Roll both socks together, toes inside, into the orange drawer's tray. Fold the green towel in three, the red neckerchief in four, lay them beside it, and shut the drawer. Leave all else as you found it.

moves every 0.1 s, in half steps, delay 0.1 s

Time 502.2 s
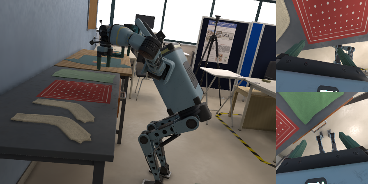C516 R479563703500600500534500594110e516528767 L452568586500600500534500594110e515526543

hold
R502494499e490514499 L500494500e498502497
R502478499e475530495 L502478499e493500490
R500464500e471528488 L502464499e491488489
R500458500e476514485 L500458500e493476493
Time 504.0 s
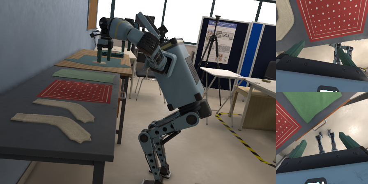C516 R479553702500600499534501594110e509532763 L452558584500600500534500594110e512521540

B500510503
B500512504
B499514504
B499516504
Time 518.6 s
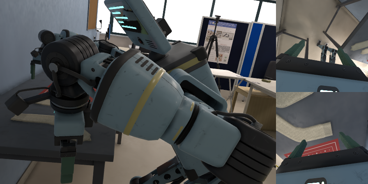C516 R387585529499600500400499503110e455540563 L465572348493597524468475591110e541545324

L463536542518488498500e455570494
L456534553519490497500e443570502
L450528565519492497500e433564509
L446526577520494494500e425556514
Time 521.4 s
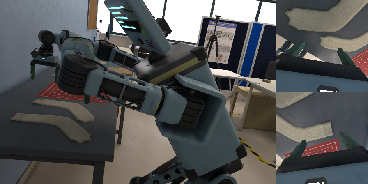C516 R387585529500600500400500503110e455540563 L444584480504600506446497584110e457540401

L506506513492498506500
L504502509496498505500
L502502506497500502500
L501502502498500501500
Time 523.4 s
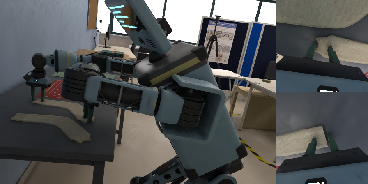C516 R377616534500600500400500503038e450556554 L449614489500600500444499583040e455550413

R504512499500502500492 L495504503499500498490
R510512501500502500483 L493506507499500498490
R513512501 L492508510500500500490
R510512501498500501490 L493508512500500500490
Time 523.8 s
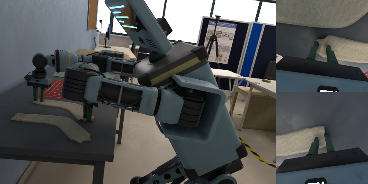C516 R378616534501600500400501503021e450556556 L448614490500600501444499583030e455550414

R512512499 L492510513499500498490
R511512502500500500494 L492510510499500498490
R508512502502500499494 L494510506499500498490
L498510501497500499495
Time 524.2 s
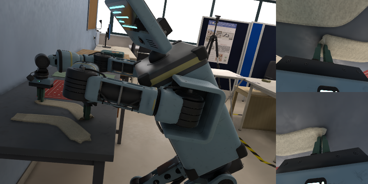C516 R380616534500600500400500503005e452556560 L447614493500600501444499583008e455551416

hold
hold
hold
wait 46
R502484496 L499482496
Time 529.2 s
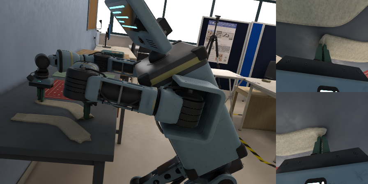C516 R380616534500600500400500503005e452556560 L447614493499600501444499583004e456551417

R503454491499498498500 L499454488
R501434473498498501495 L502436474e502460477
R503436450500498500500e492466470 L505436458500496500500e500460457
R503452428502496499500e487470451 L507452442e499472441
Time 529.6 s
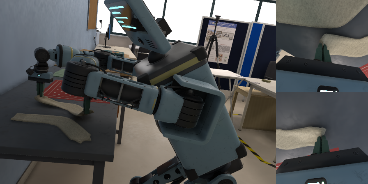C516 R381606529500600500400500502003e452552560 L447604489500600500444500583004e456546414

R500468413500494500500e488480443 L506470426499494498500e506480431
R501484405500494500500e486490437 L505484422499494498500e505484422
R503492404500494500500e485496428 L507492421499494498500
R502500402500494500500e493500425 L509500420500494500500
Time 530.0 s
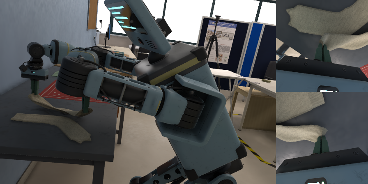C516 R381599510500600500400500498002e449548548 L449598473500600500440500580004e457541399

R501508405500494500500 L510508421500494500500
R502516410500494500500 L508516425500494500500
R502526417 L506524431499496498500
R502538431498496501500 L505536443499496498500
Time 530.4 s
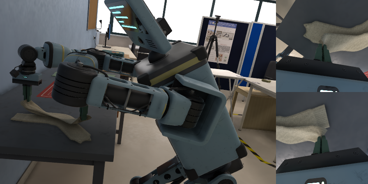C516 R381602490501600500400501494002e448549530 L450600456500600501437499578004e460541382

R500548447 L504546456
R500550468500498500500 L504550473
R501546483 L503546486500498500500
R498526494 L501526494
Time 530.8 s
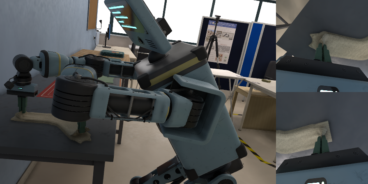C516 R381612480501600500400501492002e449555517 L451610448500600500436500577004e463547373

R499508498
L500500500
hold
R500500500500500500522 L498500501500500500520
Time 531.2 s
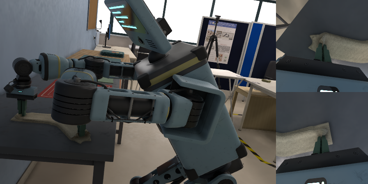C516 R381614479500600500400500492002e449557516 L451612447500600500435500576004e463549372

hold
L500500500
hold
hold
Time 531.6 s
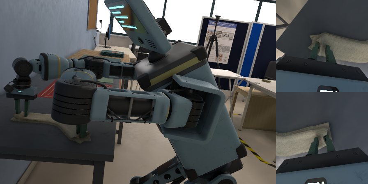C516 R381614479500600500400500492024e449557516 L451612447500600500435500576024e463549372

hold
R500494500 L500494500
R500458500 L500458500
R503422501500500500503e499480498 L499422498501500502503e510454493
R520424501500508500500e497454538 L497428485510496508500
R538452503500516500505e492450570 L495454474521492513506
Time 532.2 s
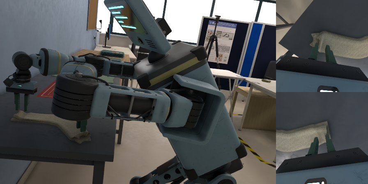C516 R381604479500600500400500492025e449553516 L451603447500600501435499576024e464544371

R549464505501520497500e497460579 L489468466526490517500
R554468502499520498503e500474568 L484468465528490520503
R559474501499522498500e500478560 L481468465529490519500
R562474499499522498503 L475466466529492519503
